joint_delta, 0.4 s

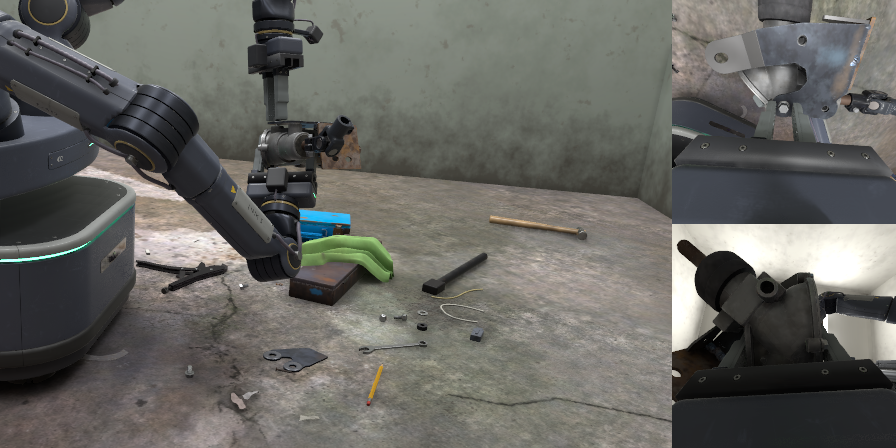R joints 17 104 27 53 -110 -101 18, 528 42 394, -1 67 74, -98 15 -16, 77. L joints 8 45 40 94 -47 55 -94, 506 35 443, 12 -22 -97, 57 -79 25, 21. Torso joints 11. Camera 612 -1168 612, 1 96 -28, 100 2 9

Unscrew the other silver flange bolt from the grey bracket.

R495495500498495498492490 L496499495500503499520479
